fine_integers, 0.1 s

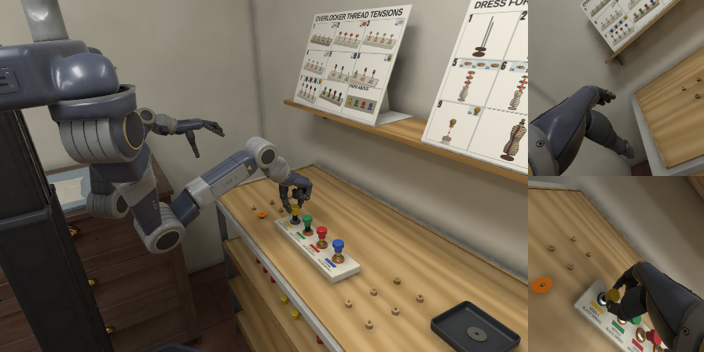R 522 -38 86, 0 -1 -100, 98 21 0, 12, tips 16 28 124, 15 65 125, 7 44 63, -10 42 57, -21 41 51. L 399 351 201, 50 -1 -87, -87 0 -50, 96, tips 15 12 123, 21 -106 124, 4 -106 125, -13 -107 122, -28 -104 102. Base. Camera 93 -819 589, 36 84 -41, 90 -43 -8
52205,-3820,8614,19666,24415,-87,1183,1567,2770,12391,1499,6474,12518,675,4433,6321,-1005,4171,5656,-2149,4115,5134,39885,35145,20115,-19255,19332,-5202,9600,1504,1201,12308,2110,-10569,12422,401,-10624,12529,-1255,-10688,12155,-2815,-10439,10221,0,0,0

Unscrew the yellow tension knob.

52208,-3854,8510,13651,28335,-39,0,1604,4279,11946,1787,4748,11950,673,4431,6320,-1043,4150,5681,-2122,4161,5092,39889,35144,20106,-19251,19324,-5193,9600,1501,1199,12308,2112,-10567,12423,401,-10621,12530,-1257,-10690,12154,-2817,-10437,10222,-3,-1,-1
